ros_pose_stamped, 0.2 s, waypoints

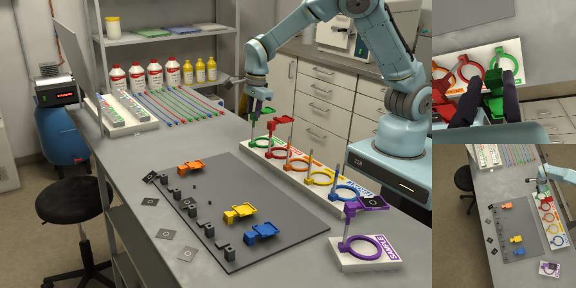R 460 -283 159, 14 0 -99, 0 -100 0, 31. Base. Camera 1141 680 612, -45 -78 -44, -87 50 -1
pose: {position: {x: 0.4597, y: -0.2827, z: 0.1589}, orientation: {x: 0.998, y: 0.002, z: 0.069, w: 0.001}}
gripper: {position: 0.0312}
base: {forward: 0.0000, left: 0.0000, turn_left: 0.000}

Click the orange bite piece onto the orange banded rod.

pose: {position: {x: 0.4648, y: -0.2835, z: 0.1759}, orientation: {x: 0.997, y: 0.003, z: 0.071, w: 0.001}}
gripper: {position: 0.0362}
